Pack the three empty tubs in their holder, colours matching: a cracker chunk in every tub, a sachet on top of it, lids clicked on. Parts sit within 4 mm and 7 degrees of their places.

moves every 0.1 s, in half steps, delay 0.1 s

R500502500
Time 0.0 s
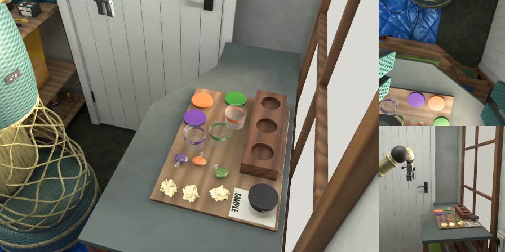C546 R446619497499600500539500592112e402562384

B500500504
B500500516
B500500532
R500502504 B500500547
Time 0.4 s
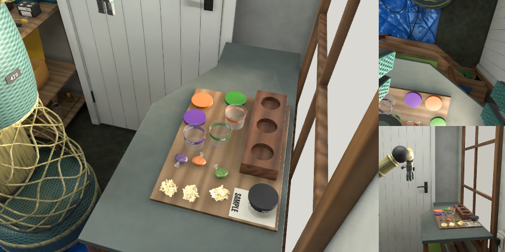C546 R445619501500600500536500593112e404562386

B500500558
R499502504 B500500566
B500500570
B500500570
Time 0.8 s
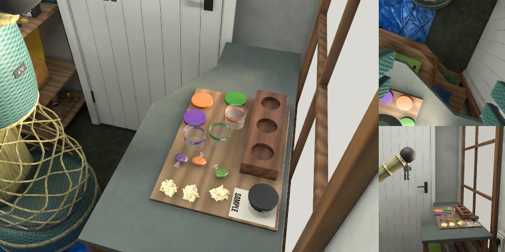C546 R441619525499600500518500598112e420562403

B500500566
B500500558
B500500548
B502500534
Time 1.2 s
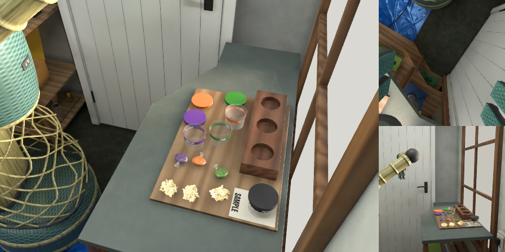C546 R432620551499600499500501600112e434562426

B502500518
R488488464
hold
hold
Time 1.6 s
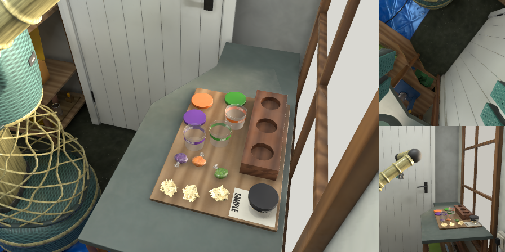C546 R429619554500600500495500600112e438561429

R505508510
hold
hold
hold
